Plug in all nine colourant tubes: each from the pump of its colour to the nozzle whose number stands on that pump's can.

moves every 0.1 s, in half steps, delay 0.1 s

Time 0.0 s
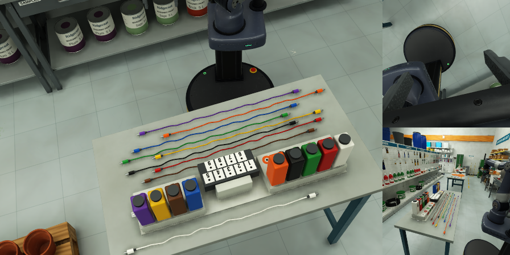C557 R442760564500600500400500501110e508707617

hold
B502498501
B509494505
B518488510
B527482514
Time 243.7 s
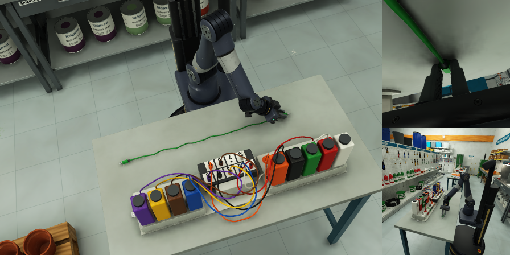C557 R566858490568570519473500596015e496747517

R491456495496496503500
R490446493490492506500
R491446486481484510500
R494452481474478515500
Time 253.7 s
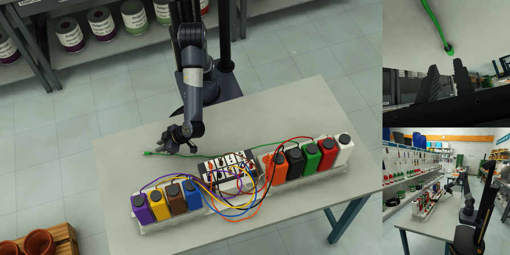C557 R429846449430571511485500401024e474749506

R486508501500498500500
R474520502500494500500
R458532502500492500500
R449540502498492499500
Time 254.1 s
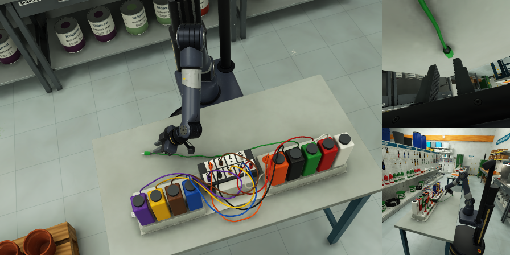C557 R423850450430570509488500401024e472750504

R458538502498494499500
R470534504
R483524502
R488516501
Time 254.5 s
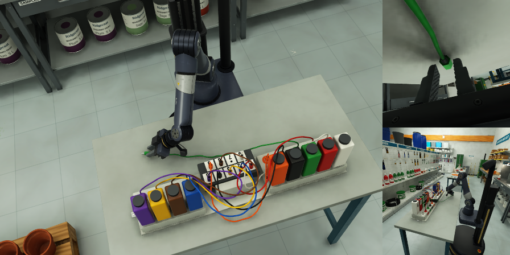C557 R416857450430571506491500400024e469751501

R496506500
R499502502
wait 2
R500500500500500500476
hold
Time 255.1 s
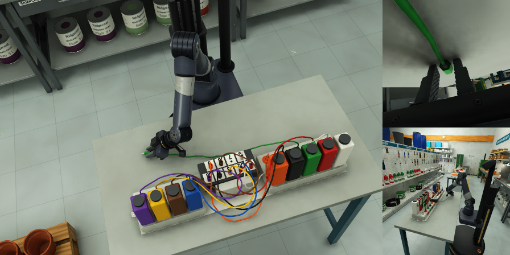C557 R415858450430571506491500400024e468752499

hold
hold
hold
hold
R502488501
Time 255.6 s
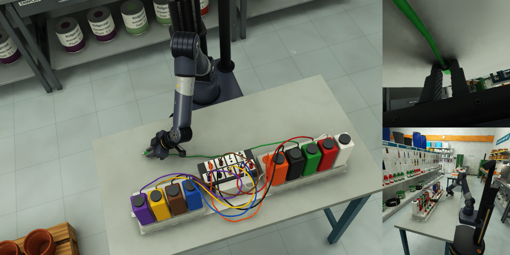C557 R415858450429571506491500400015e468752499

R506474501
R513452500497502496500
R521432500493506492500
R533414497488512484500
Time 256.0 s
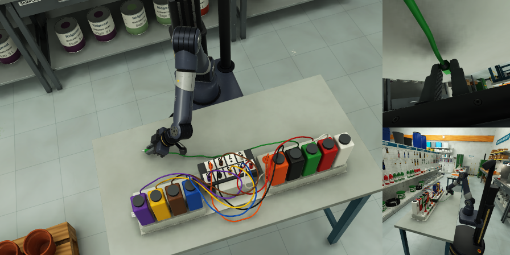C557 R418849450432573506489498401015e470748507

R545404497480518478500
R554398497475522471500
R558398497474524468500
R559396496473526465500
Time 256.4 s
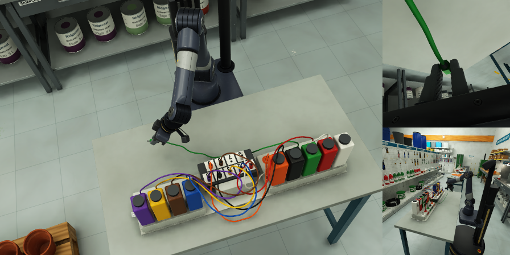C557 R430827449448586501473485405015e473743524

R561394492472526464500
R561394492472526464500
R563394493470528463500
R566402492470528463500
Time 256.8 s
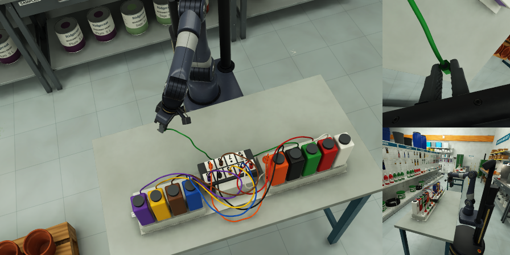C557 R442807448469595491453477415015e475742534

R570420492471526466500
R583456490471526466500
R595490488472526464500
R604524488472526464500
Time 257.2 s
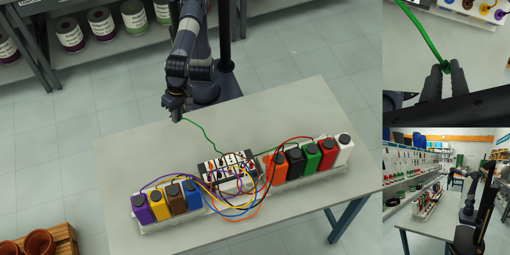C557 R462793446494595471428475435015e477741546

R610544489472526464500
R615550489471524466500
R614552487471524466500
R604554479472526464500
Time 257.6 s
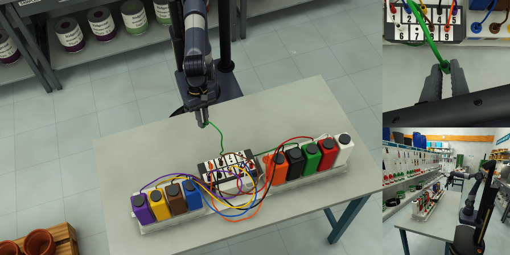C557 R486803443510586451412484455015e476742555

R590556469472524464500
R566558454475520471500
R545560442480516478500
R528556440489510487500
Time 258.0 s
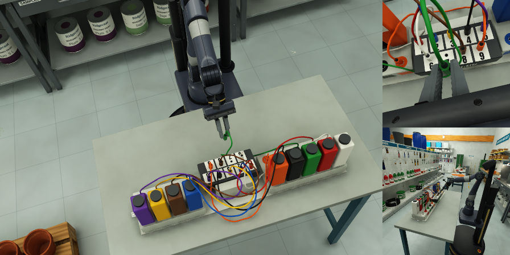C557 R501813436518574435405496470015e474742553

R517550448495504493500
R509536462
R503522477
R501510489
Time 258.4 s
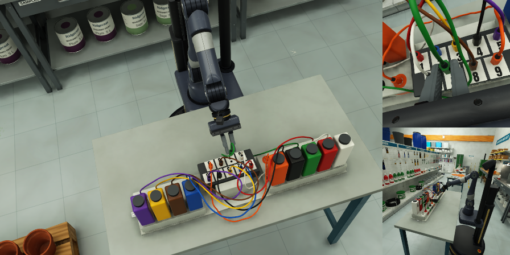C557 R504823425519571432404500473015e477741537

hold
hold
hold
R499512502498500499500
R497524501
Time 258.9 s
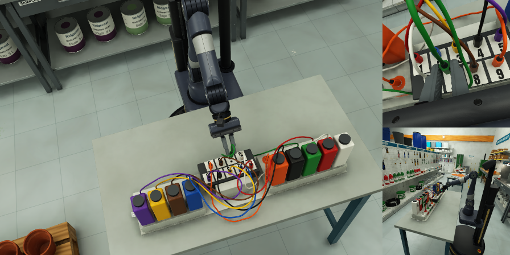C557 R504824425520570432404500473015e478741536

R498530499497500501500
R498532499
R499530502
R499528502
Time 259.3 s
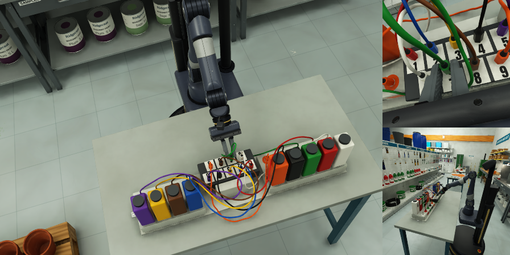C557 R504831424519570431404500473015e479742532

R499528502
R498538504
R500544504
R499550506506500501500
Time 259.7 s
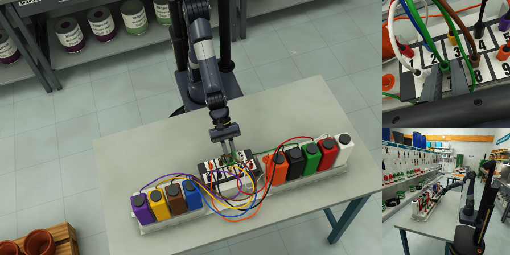C557 R504833425520567428404499473015e479742531

R500552504
hold
R500532504
R500522504
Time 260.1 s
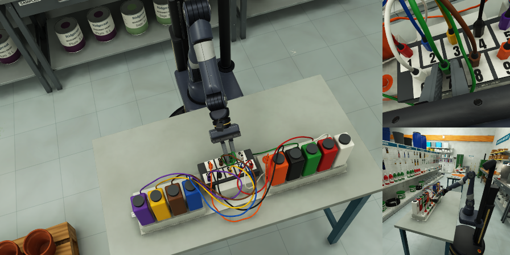C557 R504834424519565427404499474015e479742530

R499510502
R499500502
R499498502
hold
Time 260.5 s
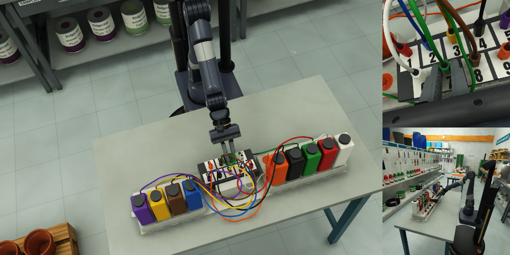C557 R504834424519569430404500473015e479742530

hold
R499498502502500501510
R499498502502500501509
hold
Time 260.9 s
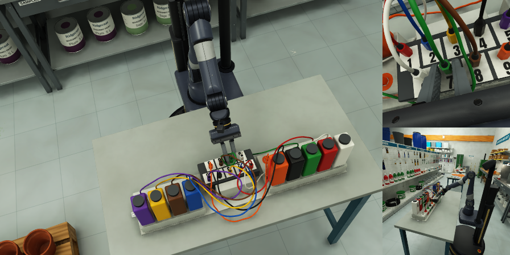C557 R504834424519569431404500473024e479742530

hold
R498496504
R497490510
R495482522
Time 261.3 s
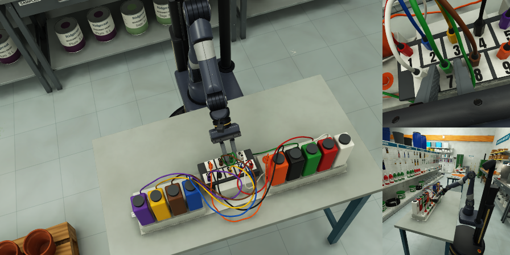C557 R504833425519570431404499473024e479742532

R489470537
R482460554504500500500
R478458570508500502500
R474450573512500504500
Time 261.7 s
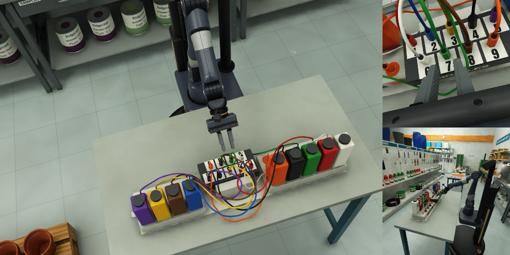C557 R501825437519572433404500473024e475741548

R469440565514500503500
R464426549516500504500
R462414532516500504500
R461408518516500504500
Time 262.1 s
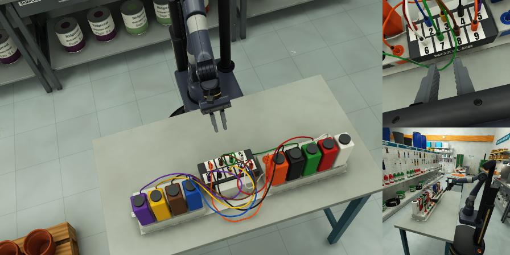C557 R494810448517579441404500473024e474744564

R465410511516500504500
R471428507514500503500
R480452503508500502500
R488474501504502502500
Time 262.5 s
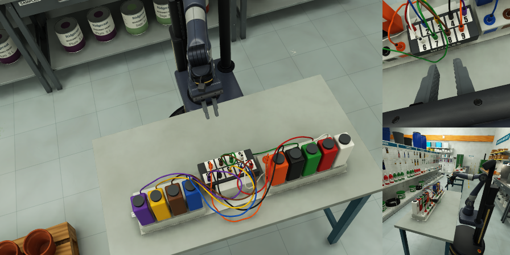C557 R488795450515584448404500473024e475744565

R496490500
hold
hold
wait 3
R499502497
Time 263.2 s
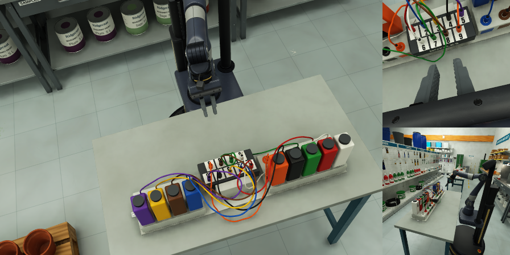C557 R487793450514585448404500474024e476744564

hold
R498500499
hold
hold
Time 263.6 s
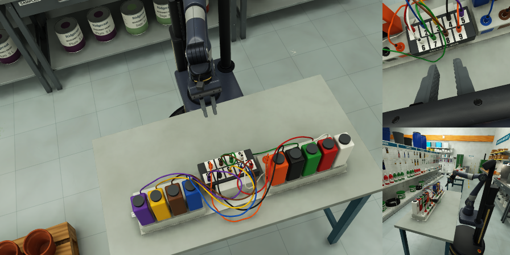C557 R487793450514585449404500474024e476744564

hold
hold
hold
hold
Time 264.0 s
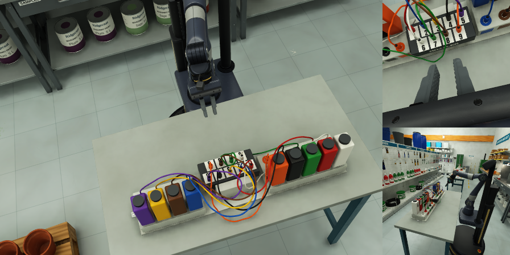C557 R487793450514585448404500474024e476744564

hold
hold
hold
hold
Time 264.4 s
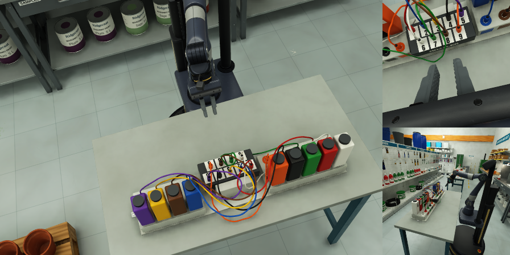C557 R487793450514585448404500474024e476744564

done
